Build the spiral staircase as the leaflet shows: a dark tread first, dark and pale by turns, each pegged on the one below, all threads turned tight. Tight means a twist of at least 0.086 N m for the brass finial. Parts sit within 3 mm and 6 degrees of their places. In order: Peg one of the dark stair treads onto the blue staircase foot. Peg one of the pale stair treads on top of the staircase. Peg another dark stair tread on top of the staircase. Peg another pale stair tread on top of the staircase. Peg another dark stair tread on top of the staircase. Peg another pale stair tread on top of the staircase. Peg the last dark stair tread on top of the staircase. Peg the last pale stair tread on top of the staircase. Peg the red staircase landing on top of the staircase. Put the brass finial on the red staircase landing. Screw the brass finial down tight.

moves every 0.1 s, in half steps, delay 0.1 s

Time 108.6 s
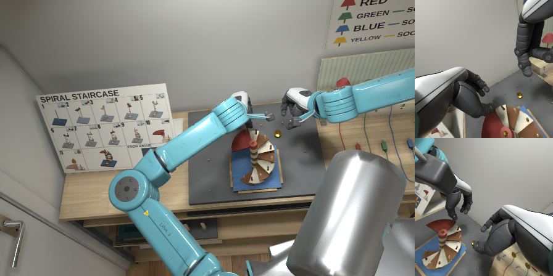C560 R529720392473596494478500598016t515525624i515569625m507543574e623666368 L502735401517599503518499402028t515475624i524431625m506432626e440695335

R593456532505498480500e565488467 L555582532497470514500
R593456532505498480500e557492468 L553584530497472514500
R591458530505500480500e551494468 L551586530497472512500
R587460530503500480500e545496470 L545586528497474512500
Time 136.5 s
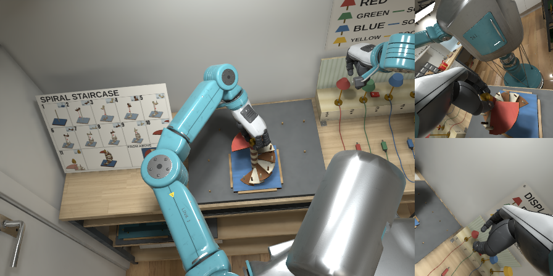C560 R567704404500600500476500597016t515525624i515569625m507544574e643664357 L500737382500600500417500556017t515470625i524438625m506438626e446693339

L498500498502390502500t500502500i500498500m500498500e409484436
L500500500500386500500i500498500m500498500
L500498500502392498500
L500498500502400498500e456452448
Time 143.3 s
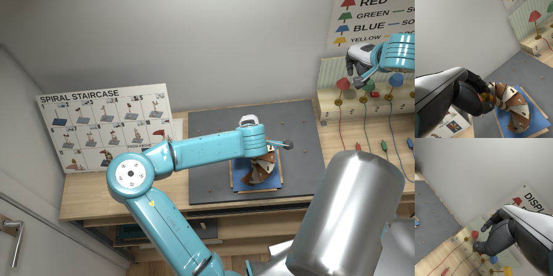C560 R567703404500600500476500597016t515525624i515569625m507544574e643664357 L500737382500600500535500406020t516471624i525435625m506436625e443669331

L502502500498386502500
L500500500500392502500e588502542
L502500500500432500500
L502500498500474500500
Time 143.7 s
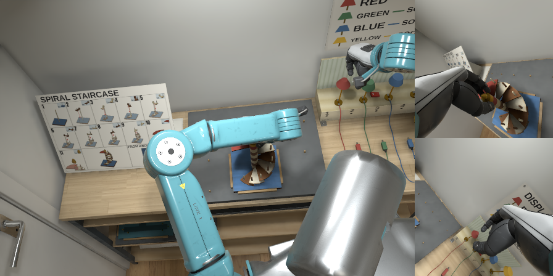C560 R567704404500600500476500597016t515525624i515569625m507544574e643664357 L500737382500600500587500451021t516472624i525435625m506436625e459669340

hold
hold
L500500500498502500500t499497500i499502500m500502500
L500500500500506500500t499495500i499505500m500504500
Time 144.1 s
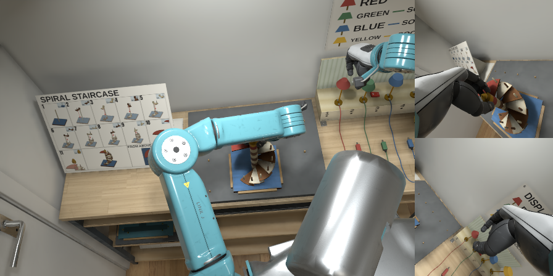C560 R567703404500600500476500597016t515525624i515569625m507544574e643664357 L500737382500600500588500453020t516471624i525436625m506436625e460669340

L500500500500510500500m500499500
L500500500500522500500t500498500i500501500m500501500
L500502500500556500500t500494498i500501499m500502499
L500502500500592498500t501492498i499502499m500504499e428494463
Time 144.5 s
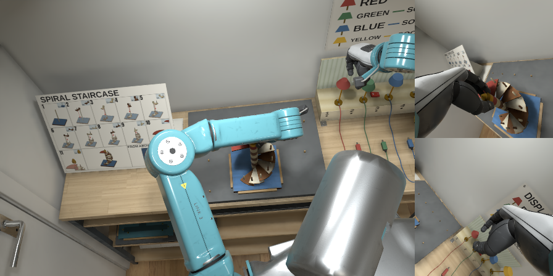C560 R567703404500600500476500597016t515525624i515569625m507544574e643664357 L500737382500600500576500435018t515470625i524437626m506437625e455668338

L500500498500608498500i499503499
L500500498500612500500t500492498m500505498
L502500498500612500500i499504499e414526446
L502500498500610498500t500491497i499505498
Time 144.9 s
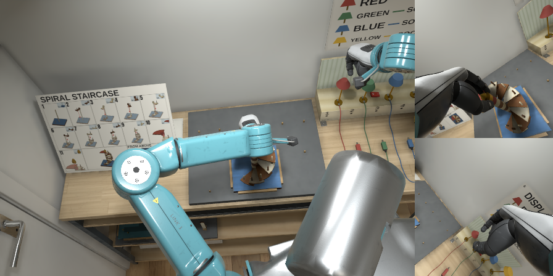C560 R567703404500600500476500597016t515525624i515569625m507544574e643664357 L500737382499600500504500400016t516468624i524437625m506437625e436671327

L500502498500598498500e446514454
L500502498500586498500m500506498
L502500498500580500500i500504499
L500500500500578500500
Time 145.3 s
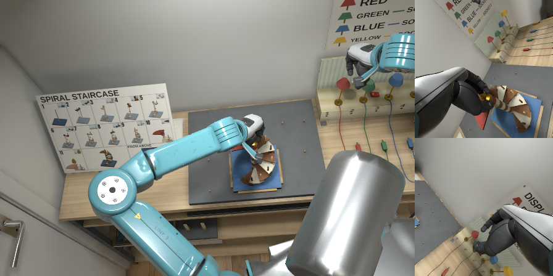C560 R567703404500600500476500597016t515525624i515569625m507544574e643664357 L500737382500600500447500415016t515468624i523438625m506437625e429673321

L500500500500578500500e488564510
L500500500500582500500e497582522
L498502498498588500500
L500502498498596500500
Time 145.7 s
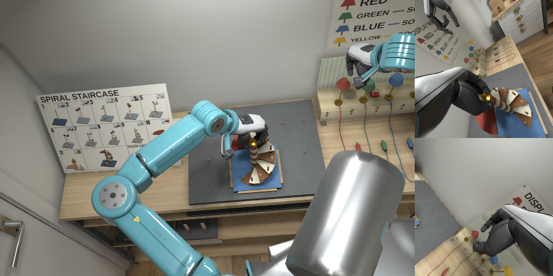C560 R567703404500600500476500597016t515525624i515569625m507544574e643664357 L500737382500600499406500467016t515468624i524438625m506437625e428689325

L500502498500604500500
L500502500500610500500
L500502500500612500500e587508564
L500502500500604500500
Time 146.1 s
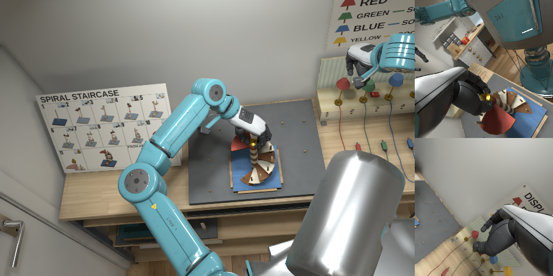C560 R567703404500600500476500597016t515525624i515569625m507544574e643664357 L500737382501600499410501544016t515469624i524438625m506437625e442694337

L500500500500566502500
L500502498500526504500
hold
hold
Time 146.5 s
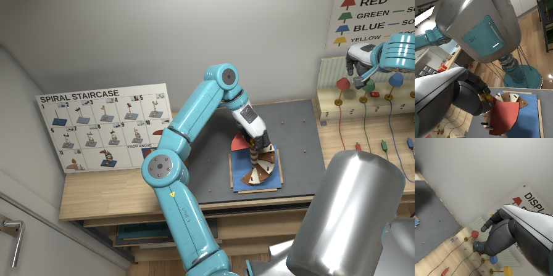C560 R567703404500600500476500597016t515525624i515569625m507544574e643664357 L500736382501600499428501569016t516469624i524439625m506438625e450695342

hold
L498502502500498502500t500493498i499502500m500503499
L500502504502488502500t500497500i500501500m500501500
L500504504502450502500t500501500i500499500m500499500e457496476
L498502502502410502500t500501500
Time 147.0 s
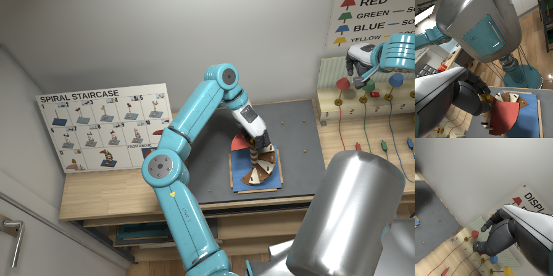C560 R567704404500600500476500597016t515525624i515569625m507544574e643664357 L500737382500600499425501566017t515470624i524439625m506438625e449695341

L498500500502390502500t500501500i500498500m500498500e411490440
L500500500500386500500
L500500500502392498500m500499500e433468437
L500498498502400498500e454446446
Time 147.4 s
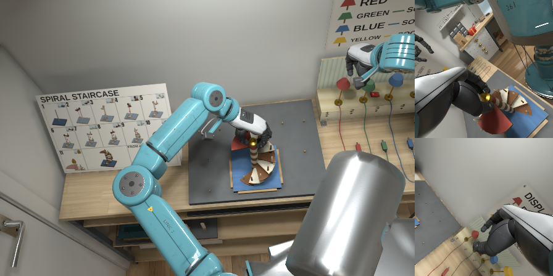C560 R567704404500600500476500597016t515525624i515569625m507544574e643664357 L500737382499600499401498489021t515471625i524436625m506436625e430690327

L500496498502408498500
L500498500502414498500
L502498500502418500500
L502498500500420500500e516444497
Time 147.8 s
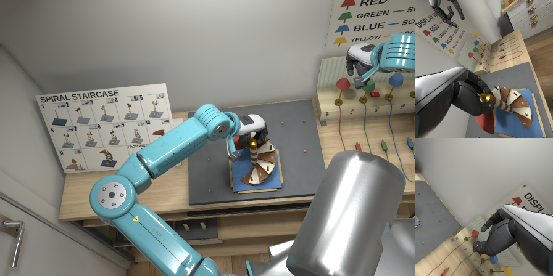C560 R567703404500600500476500597016t515525624i515569625m507544574e643664357 L500737382499600500429499430021t515471625i524436625m506435625e427679321

L502498500500420498500
L500500500500418498500
L500500500500406500500e550472536
L500500502500394502500
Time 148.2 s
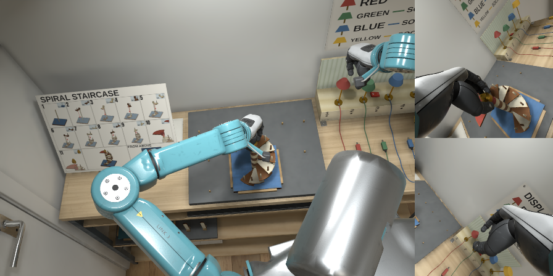C560 R567703404500600500476500597016t515525624i515569625m507544574e643664357 L500737382500600499482499402021t515471625i524436625m506435625e434671325

L502500502502388502500i500500499e588472556
L502500500502384500500
L500500500500384500500i500499500e594492550
L500500500498390502500
